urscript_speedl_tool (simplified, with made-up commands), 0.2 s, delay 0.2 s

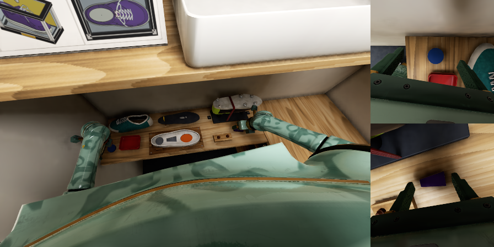R 339 674 338, -3 95 32, 100 0 8, 76. L -428 631 201, -38 92 2, 7 1 100, 110. Base. Camera 716, 0 88 47, 100 0 0

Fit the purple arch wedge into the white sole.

right: speedl(in_tool([0.000, 0.000, 0.000, 0.00, 0.00, 0.00]), a=5)
right: rq_move(78)
left: speedl(in_tool([0.000, 0.000, 0.000, 0.00, 0.00, 0.00]), a=5)
left: rq_move(0)
set_base([0.000, 0.000, 0.00])
